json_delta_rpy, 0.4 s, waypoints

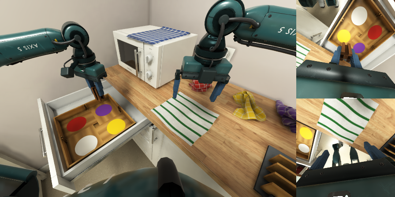R 405 -98 349, 0 0 -100, 0 -100 0, 110. L 438 271 300, 0 1 -100, 27 96 1, 28. Base. Head 8 42. Camera 112 12 584, 73 10 -67, 14 -99 0

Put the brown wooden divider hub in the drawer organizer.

{"right": {"position": {"x": 0.0, "y": 0.1, "z": 0.0}}, "left": {"position": {"x": 13.5, "y": 86.1, "z": -129.8}, "rotation": {"roll": 0.1, "pitch": 0.5, "yaw": -23.9}, "grip": 0.00}, "head": {"pan": 0.1, "tilt": -0.1}}
